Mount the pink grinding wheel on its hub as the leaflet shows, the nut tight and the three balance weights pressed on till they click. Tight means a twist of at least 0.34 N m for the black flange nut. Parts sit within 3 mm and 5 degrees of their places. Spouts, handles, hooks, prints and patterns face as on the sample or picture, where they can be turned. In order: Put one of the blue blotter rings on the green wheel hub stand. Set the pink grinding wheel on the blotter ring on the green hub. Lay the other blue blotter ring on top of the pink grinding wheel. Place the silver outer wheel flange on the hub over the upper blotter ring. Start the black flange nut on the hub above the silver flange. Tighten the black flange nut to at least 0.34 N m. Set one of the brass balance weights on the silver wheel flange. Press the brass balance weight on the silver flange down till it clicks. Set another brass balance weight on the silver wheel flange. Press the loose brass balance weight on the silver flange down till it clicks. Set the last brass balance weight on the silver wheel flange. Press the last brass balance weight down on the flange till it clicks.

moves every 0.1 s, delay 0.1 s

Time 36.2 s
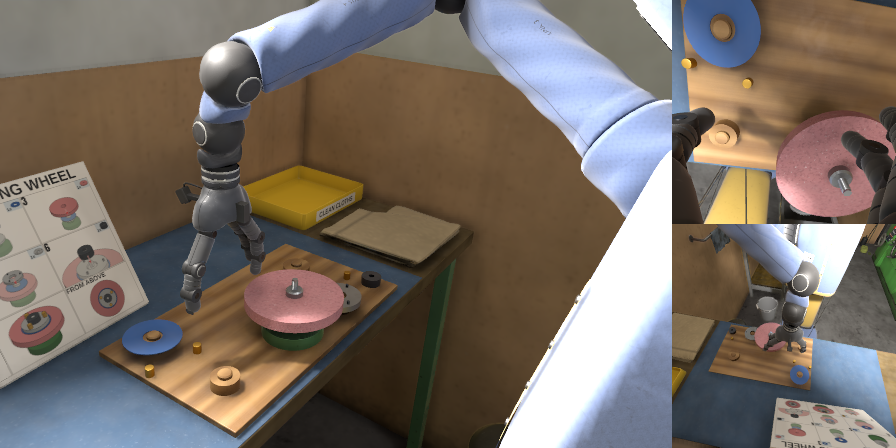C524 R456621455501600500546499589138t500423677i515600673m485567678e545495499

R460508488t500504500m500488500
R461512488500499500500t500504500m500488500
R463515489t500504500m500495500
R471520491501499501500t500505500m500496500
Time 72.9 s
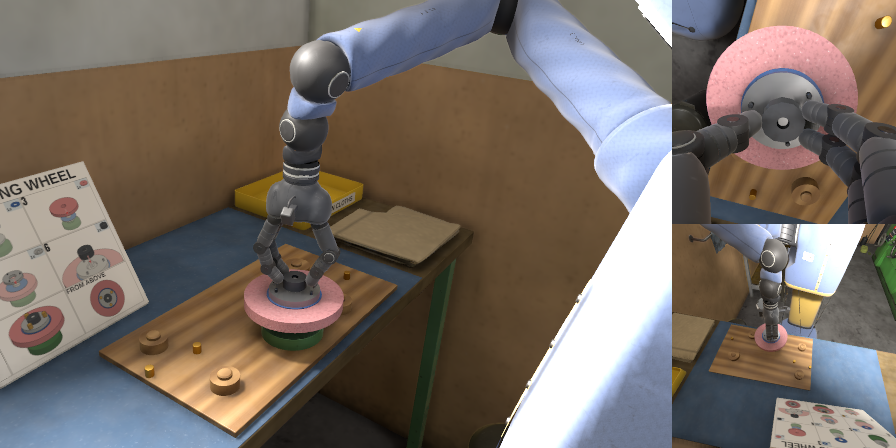C524 R490619465498600500403498523038t500467677i515527678m485527678e580501519

R500496498500462500500t500498500m500504500e502495498
R500498499500454500500e503496499
R500499499500452500500t500500499i500503500m500503500
R500499498500452500500e502496499
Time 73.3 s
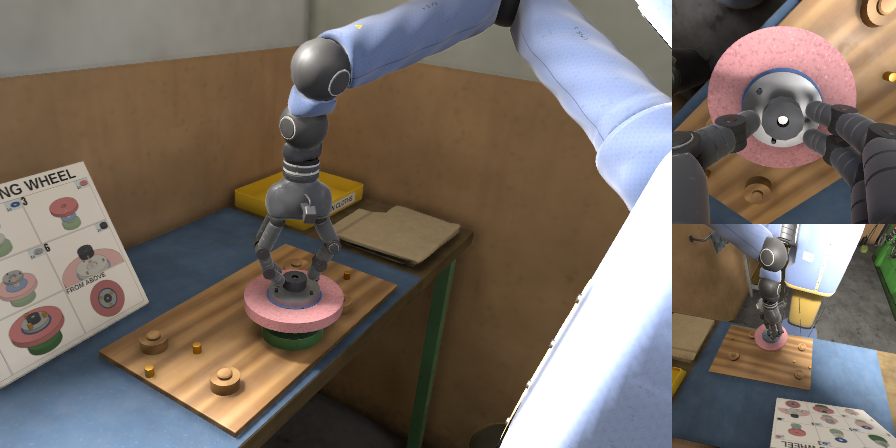C524 R490618465498600499405498470043t500465677i515530678m485531678e580499518

R501498498500452500500
R501498498500452500500m500501500e501494497
R500499498499454500500i500501500
R500499499500455500500
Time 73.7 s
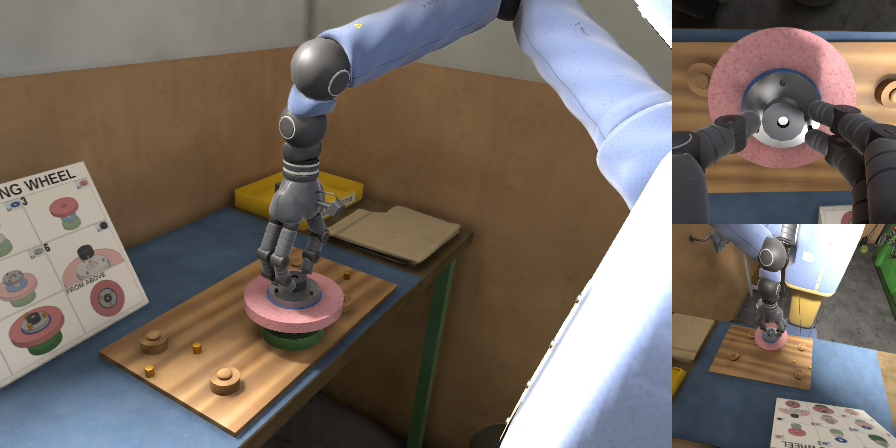C524 R490618464499600498455498411045t500466676i515532678m485533678e581495516

R500499499500454500500
R500499498500453500500
R500498498500453500500
R500498499500452500500
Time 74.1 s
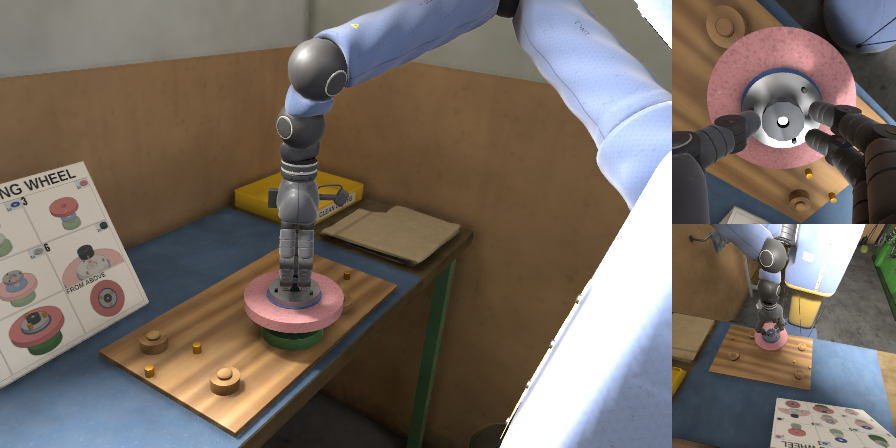C524 R490619464500600498515498401045t500466676i515533678m485533678e580495515

R500498499500452500500e497493496
R500499499500452500500
R500499498500452500500e497491494
R500499498500452500500
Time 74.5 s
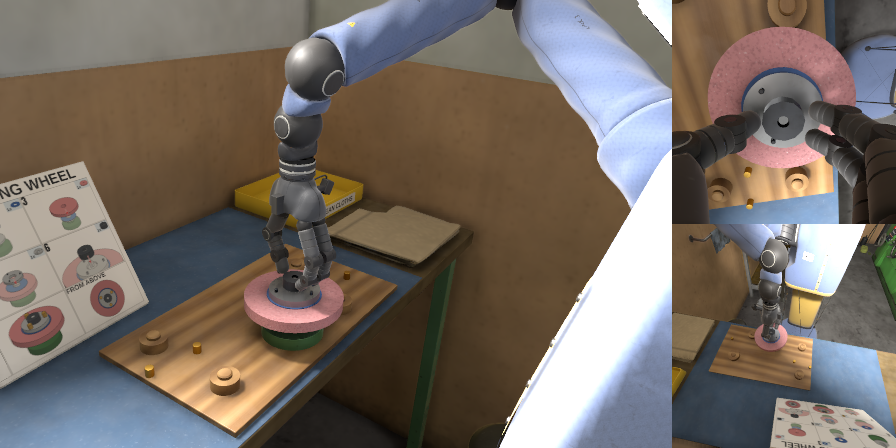C524 R490618464502600499577498436045t500466676i515533678m485533678e578491513

R500498499500452500500e498491494
R500498499499452500500
R500499498499452500500e499492495
R500499499500452500500
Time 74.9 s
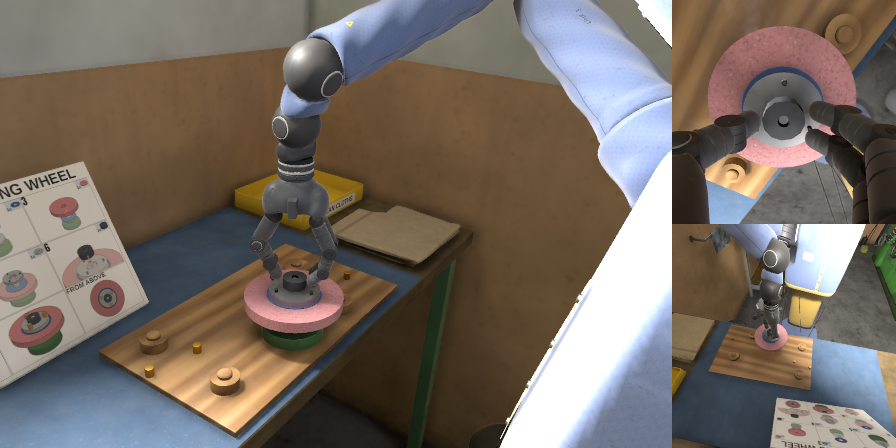C524 R490619465503600500599497512045t500466676i515533678m485533678e577486509

R500498499500452501500e499491493
R500498498500451500500
R500499498500452500500
R500499499500452500500e501493496
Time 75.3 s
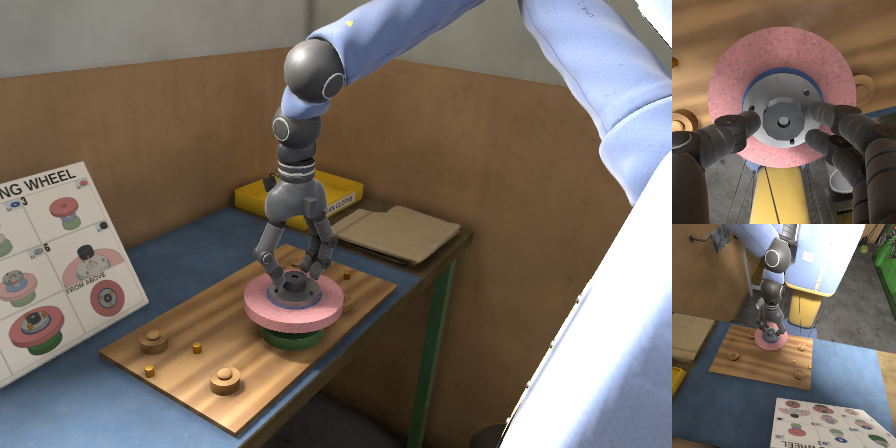C524 R490618464502600502566498575045t500466676i515533678m485533678e576482506

R501499499499452500500
R500498498499453500500e502493496
R500499498500462500500
R500499499500480500500
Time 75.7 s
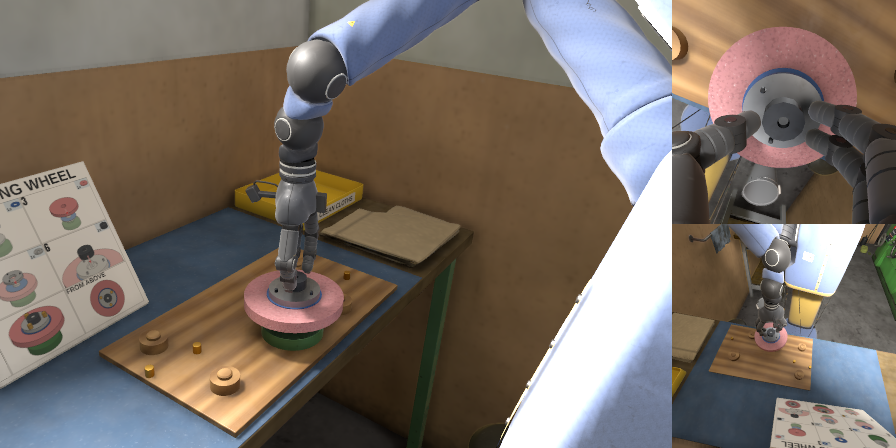C524 R490618465501600502511498599045t500466676i515533678m485533678e576479504

hold
R500498499
hold
hold
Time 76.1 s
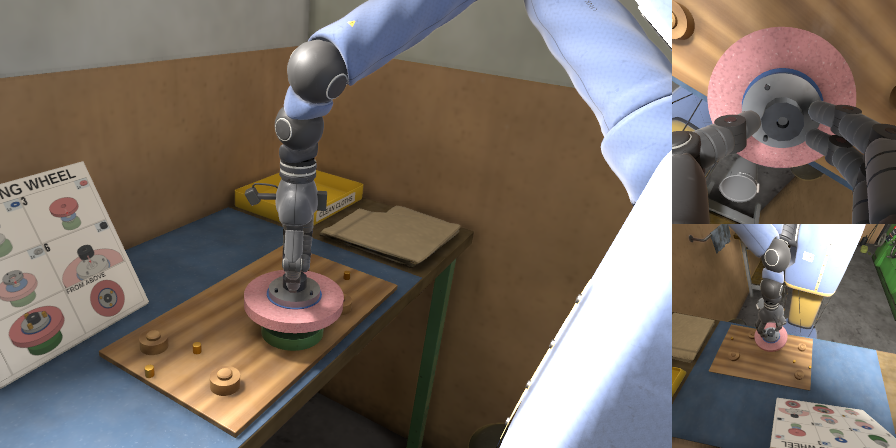C524 R490618465500600502501498600045t500466676i515533678m485533678e576478504

R500500498t500502500i500497500m500497500
Rt500509500i500495500m500491500e501511508
R500500498m500496500e502515512
R500501499t500499500i500495500m500496500e502514511
Ri500495500m500501500e501509507
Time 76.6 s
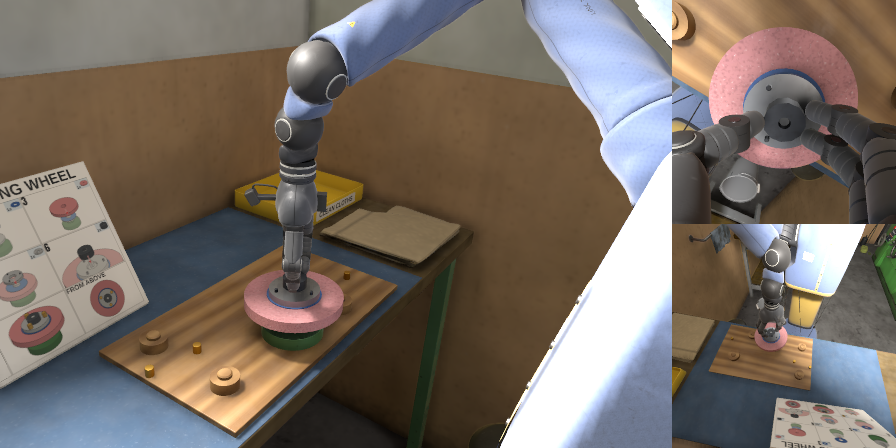C524 R490619464500600502501498600036t500470677i515529678m485528678e577481506

R501501500501501500500
R500500499501505500500t500508498i500499499m500497499
R500499498500512500500t500514497i500497499m500493498
R501499498500526500500t500510498i500499499m500495499
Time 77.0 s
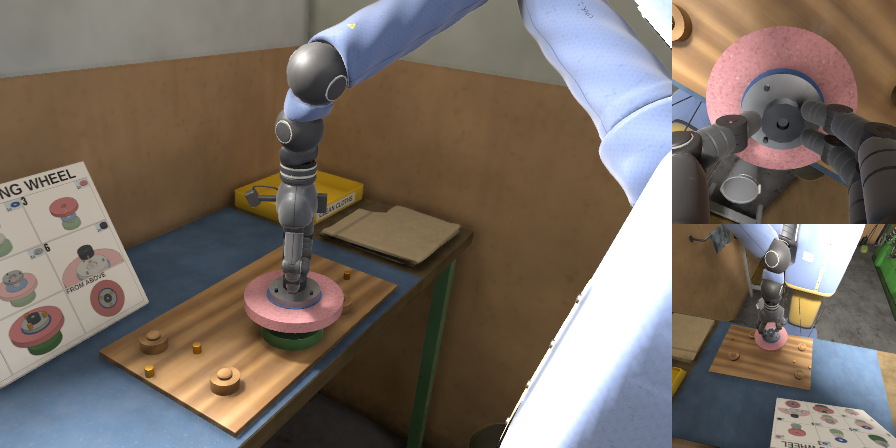C524 R490619464500600502506498600036t500468676i515526678m485528678e576484508

R501499499501539500500t500509498i500497499m500495499e500508506
R501499500501546500500t500510498i500495499m500494499
R501499499501548500500t500512497i500493498m500492498e500510507
R501499499500548500500t500514496i500493498m500492498
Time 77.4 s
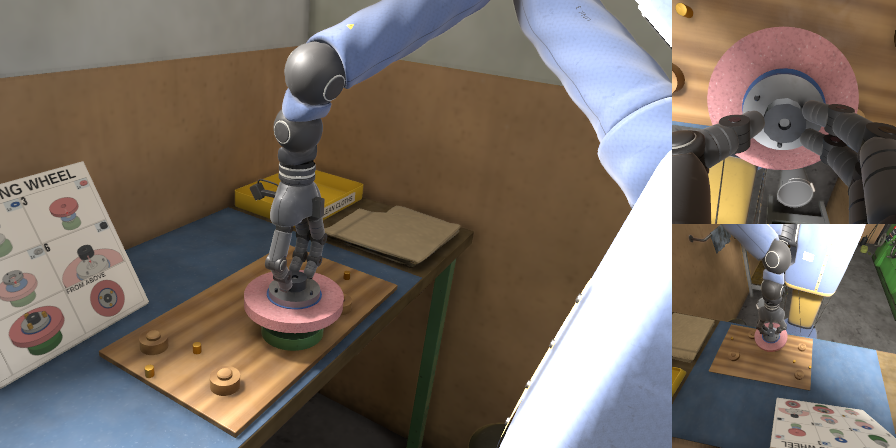C524 R490619465501600502560498580035t500469677i515526678m485527678e576487510

R501499499500549500500t500515496i500492498m500491498e502511507
R501499499500549500500m500490497
R501499498501549499500e501510506
R501499498501549499500
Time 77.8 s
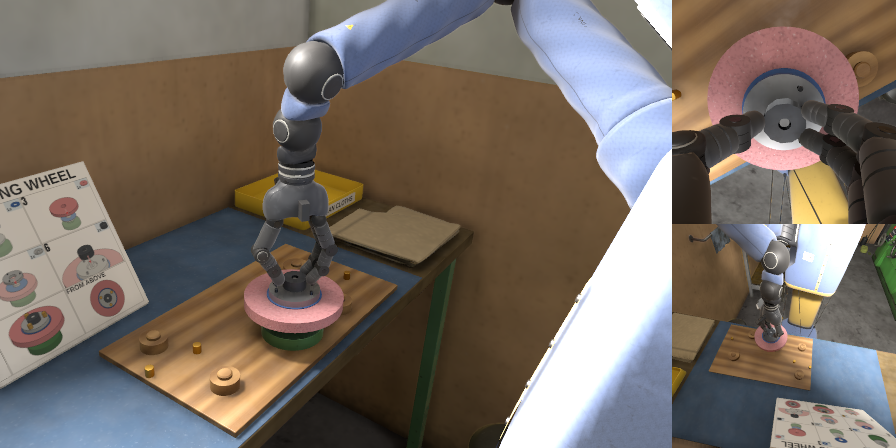C524 R490619465502600500598498520034t500470677i515526678m485527678e577491512

R501499498501549500500e502511507
R501499498500548500500
R501499497500547500500e503511507
R501499497500546499500e502505503
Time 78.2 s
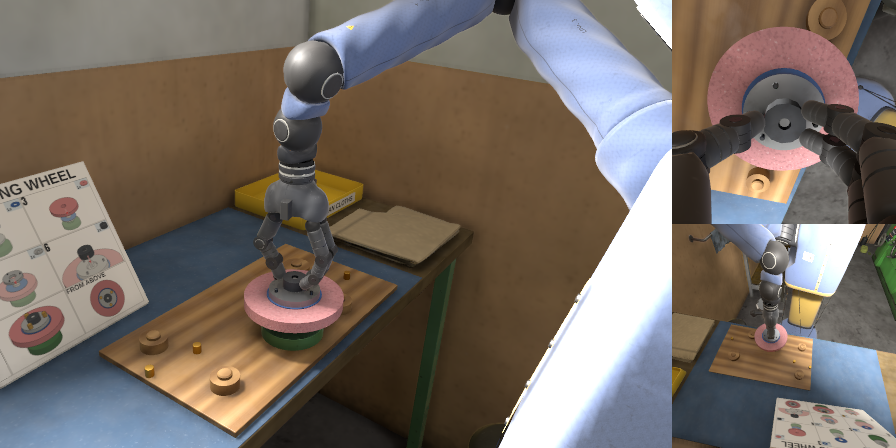C524 R490619465502600499591498458034t500470677i515526678m485527678e578494515

R501499497500546499500e502501501
R500499497500547500500
R500499497501548500500e503509506
R500499497500548500500
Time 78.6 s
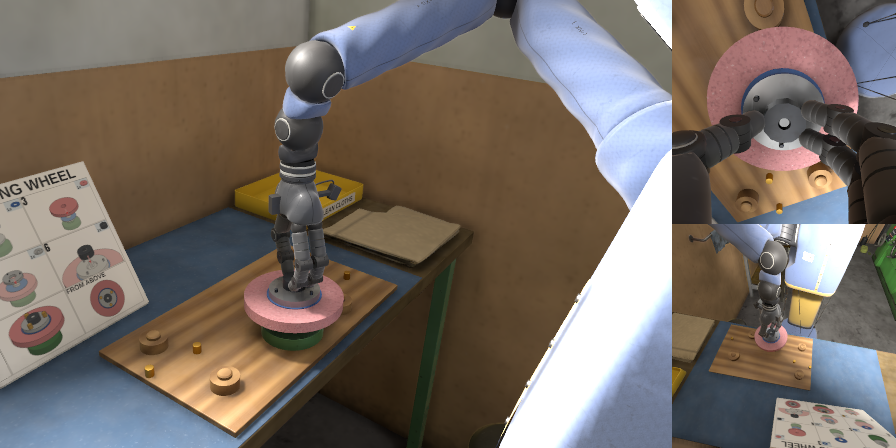C524 R490619465501600498543498410034t500470677i515526678m485527678e579496516

R500499497500548500500e503510506
R499498497500548500500
R499498497500548500500e503509505
R499499498500549500500
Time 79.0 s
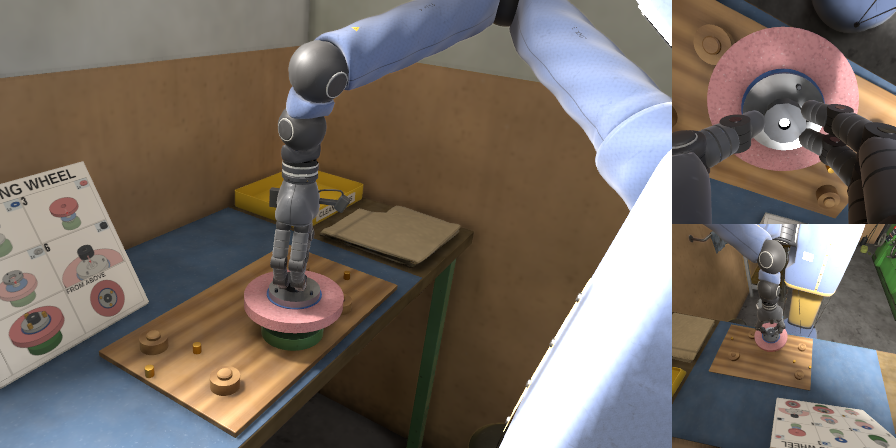C524 R490619465499600498464498407034t500470677i515526678m485526678e580500518

R499499498500549500500e503509505
R499498498500549500500
R499498498501548500500
R499499498501548500500e499507503
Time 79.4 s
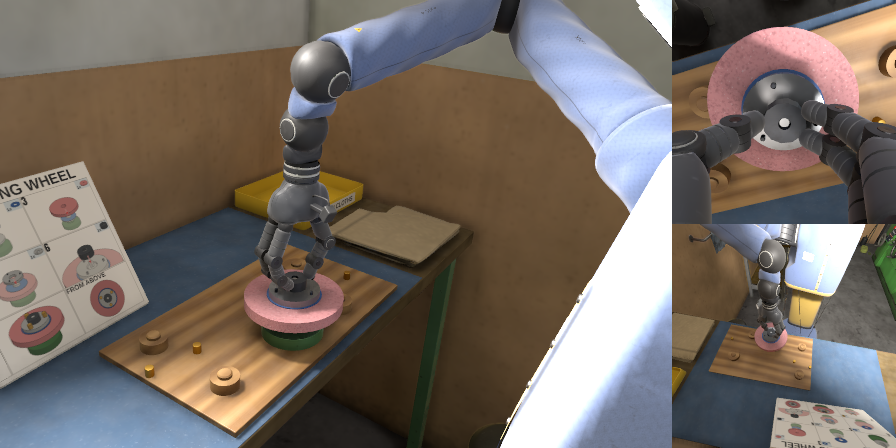C524 R491619465498600499416498447034t500470677i515526678m485527678e581502519

R499498498500547500500
R499498499500546500500e501506503
R499498499501532500500
R499498499501513500500
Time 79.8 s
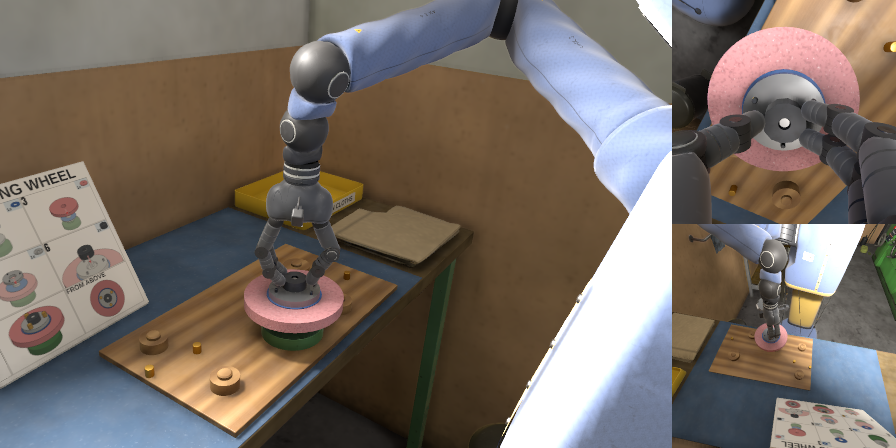C524 R490620464498600500402498520034t500470677i515526678m485526678e579505520

hold
hold
Rt500509498i500495499m500495499e502496499
R499497499t500501500i500499500m500499500e503491497
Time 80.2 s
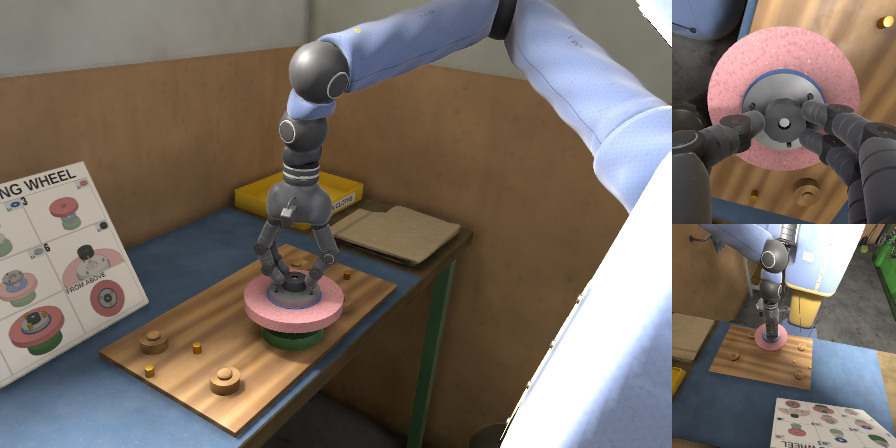C524 R490620464498600500403498525034t500470677i515526678m485527678e579504520

R499496499t500499500i500501500m500501500e503489496
R500496499500497500500t500498500i500503500m500503500e503489496
R500496499500480500500t500497500i500504500m500504500e504491498
R500497499500463501500t500497500i500504500m500504500e504494498
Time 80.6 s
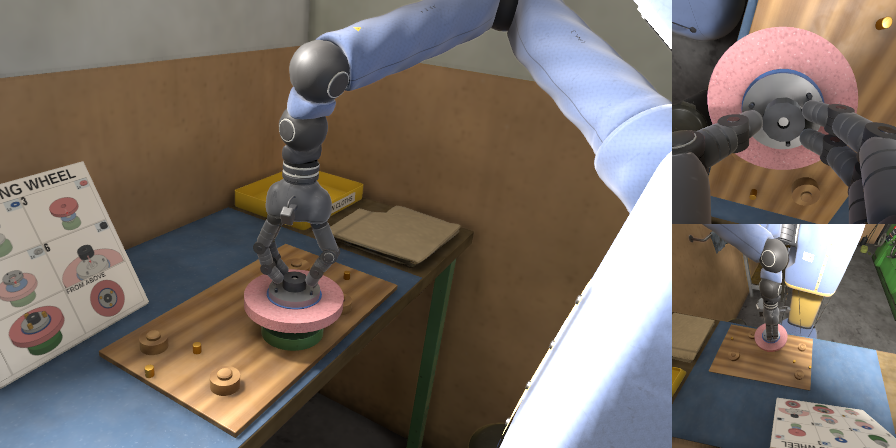C524 R490619465498600500402498520039t500467677i515528678m485528678e580499518

R500498498500454500500i500504500m500503500
R500498498500452500500t500499499i500503500m500502500e501496498
R500499498500452500500t500500499m500502500
R500499498499452500500e502495498
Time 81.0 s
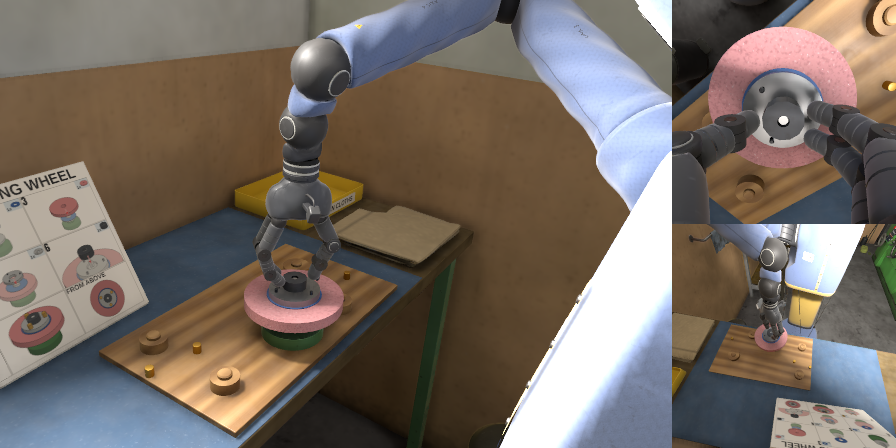C524 R490618465498600499407498462045t500465677i515532678m485532678e580497517

R500499498499452500500i500501500e501500500
R500498499500454500500
R500499499500455500500
R500499499500454500500
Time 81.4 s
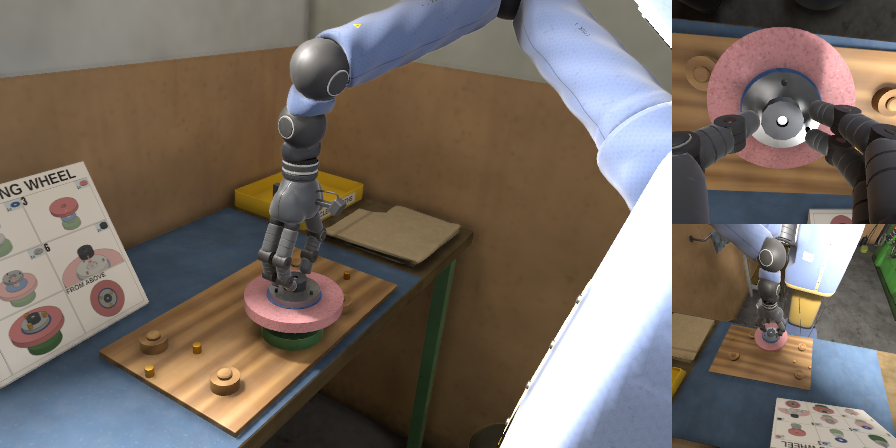C524 R490618464499600498462498407046t500465676i515533678m485533678e580495516

R500498498500453500500e499495498
R500498498500453500500
R500498498500452500500e498492495
R500499499500452500500
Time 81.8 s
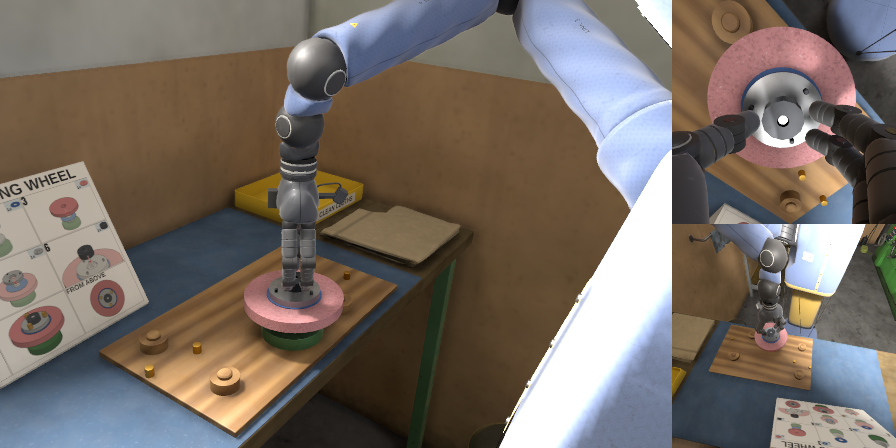C524 R490618464501600498523498403046t500465676i515533678m485533678e579493514

R500499499500452500500e498491495
R500499499500452500500
R500498498500452500500e497491494
R500498498499452500500
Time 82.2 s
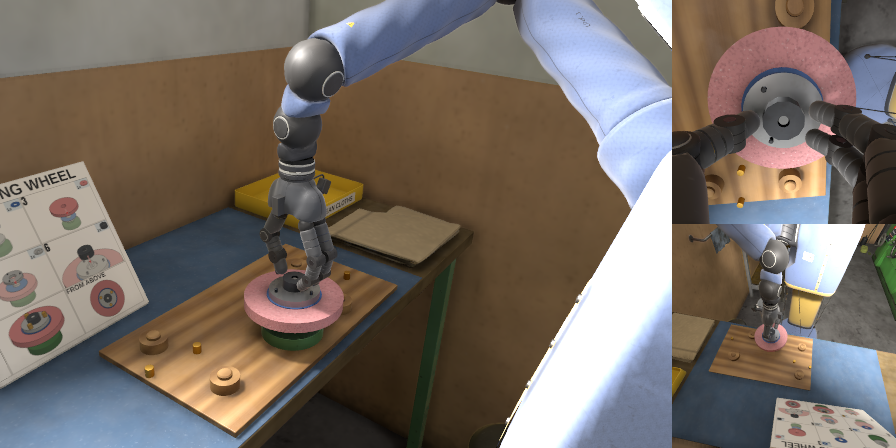C524 R490618465502600499582498442046t500465676i515533678m485533678e577489511

R501499499499452500500e500492495
R501499499500451501500
R500498498500452501500e498490493
R500499498500452500500
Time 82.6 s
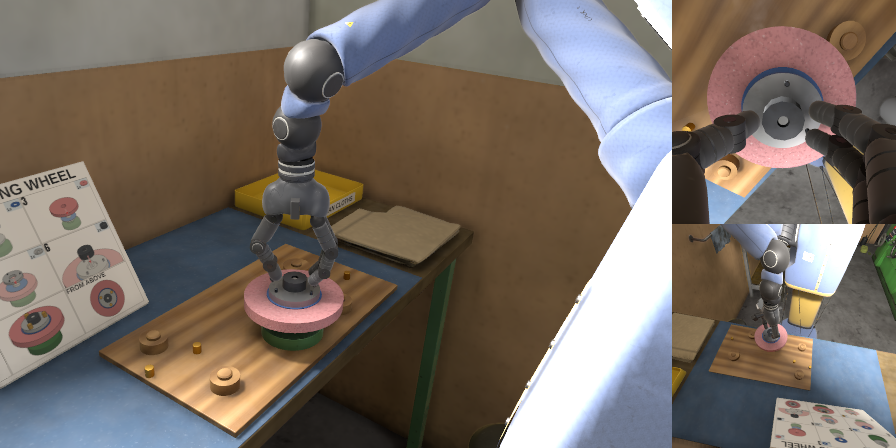C524 R490618465502600501598498520046t500465676i515533678m485533678e577483507

R499499499500452500500
R500499499500452500500e500493494
R501498499500452500500
R500498498500452500500e501492495
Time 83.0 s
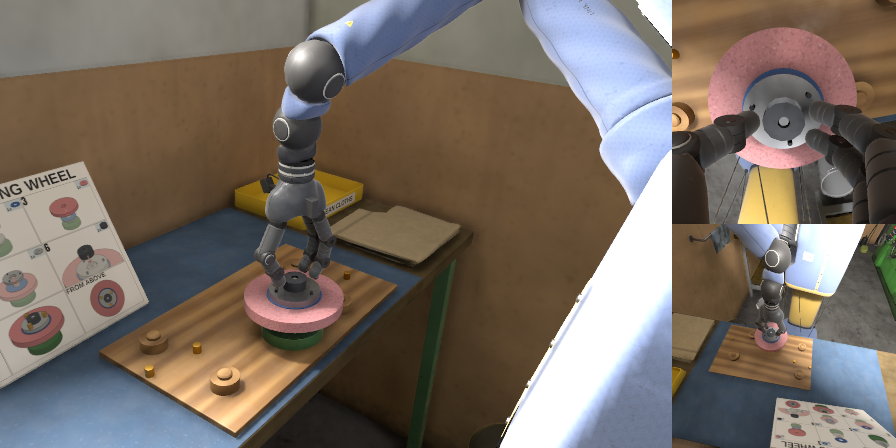C524 R490619465501600502567498574046t500465676i515533678m485533678e576480505

R500498499500452500500
R500499498499466500500e501495497
R500499499500485500500
hold
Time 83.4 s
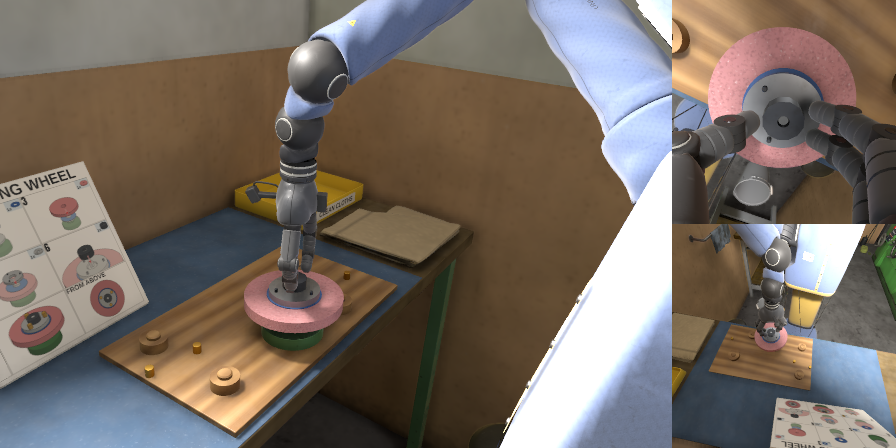C524 R490618464500600502509498600046t500465676i515533678m485533678e576476502

hold
R500499498t500501500i500498500m500499500e501508507
R500500498t500510500i500495500m500495500e502513510
R500501499e502515511
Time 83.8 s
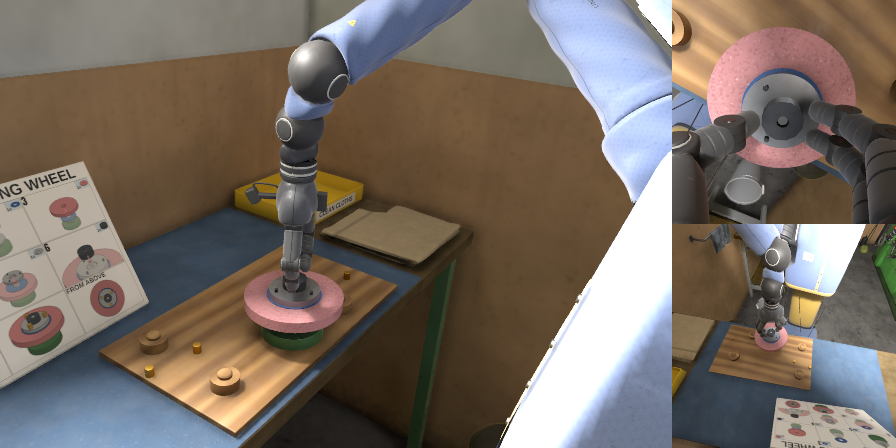C524 R490618465500600502506498600045t500465676i515532678m485533678e576478504

R500501499t500505500i500495500m500495500e501514510
R500501499t500498500i500495500m500495500
R500501499500501500500i500495500m500495500
R500501499500505500500t500505499i500499500m500499500
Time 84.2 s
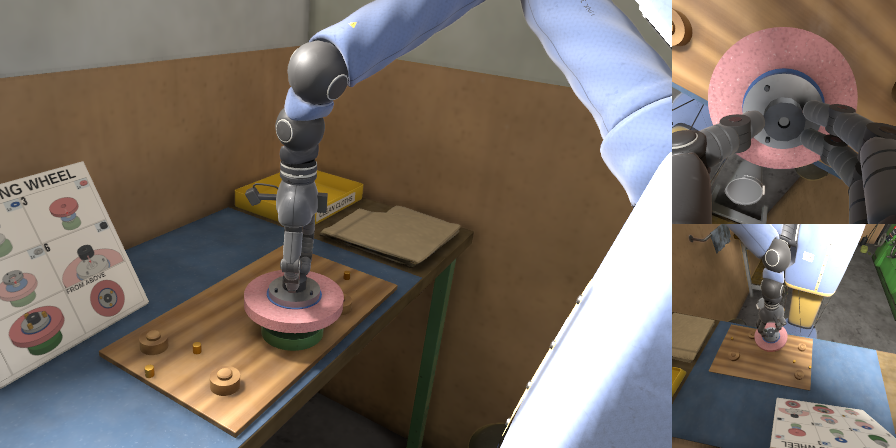C524 R490619464500600502506498600036t500468677i515526678m485527678e576481506

R500500499500511500500t500512497i500497499m500496499
R500499498500525500500t500517495i500493497m500493497
R500499499501538500500t500517495i500492497m500491497
R500499499501545500500i500490497m500490497e499508505
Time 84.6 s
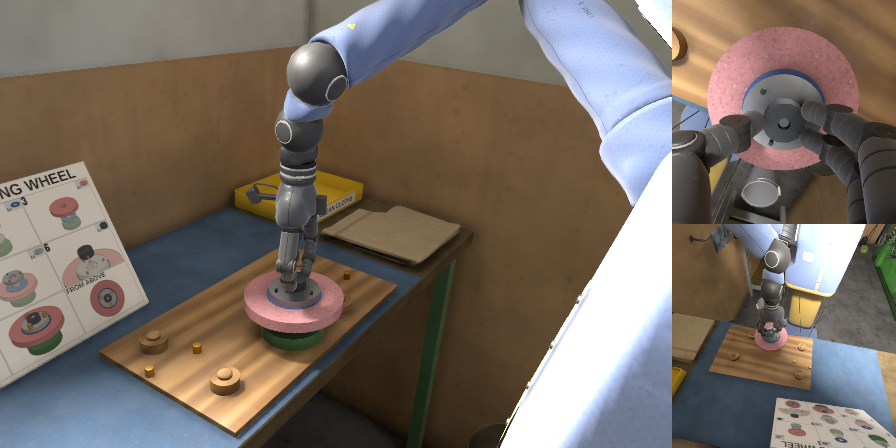C524 R490619464500600502533498594033t500470677i515526678m485527678e576484508

R501498499500547500500
R501498499500549500500m500490497
R501499499501548499500e499509506
R501498498501548499500
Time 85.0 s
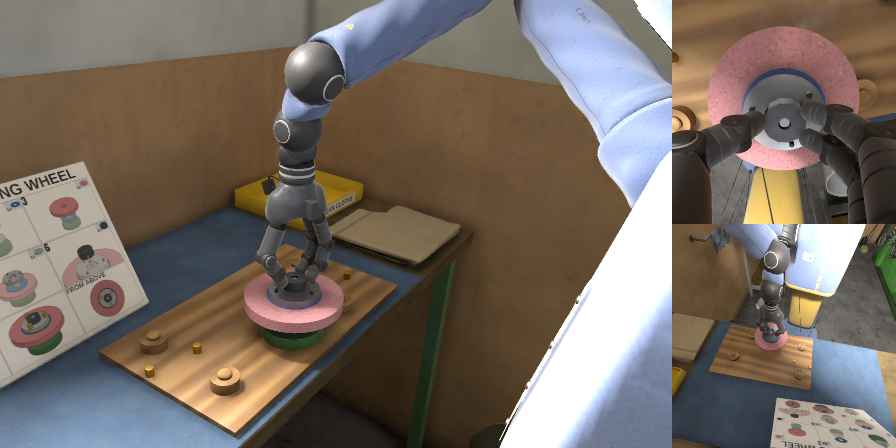C524 R490619465501600501581499558033t500471677i515525678m485526678e577487510

R501498498501548500500
R501499498500549500500e503511507
R501498498500548500500
R501498498501548500500
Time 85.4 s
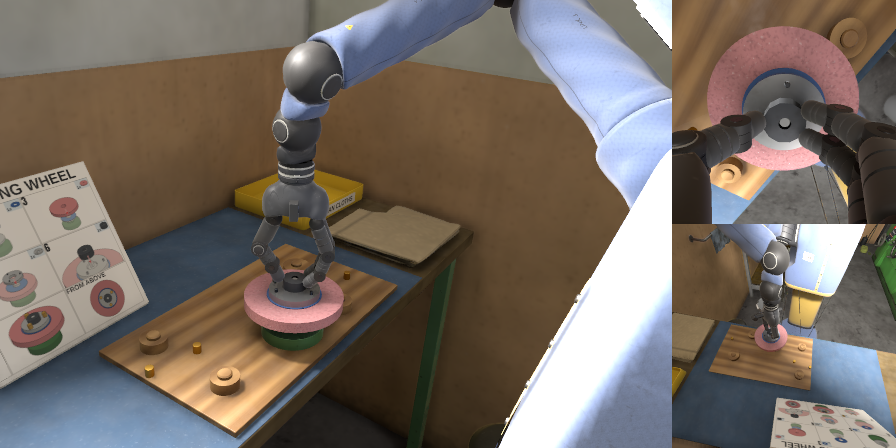C524 R490619465502600499598498481033t500471677i515526678m485526678e578491513

R501499497501548500500e502512507
R501498497500548500500
R500498497500547500500e503510506
R500498497500545499500e502501501
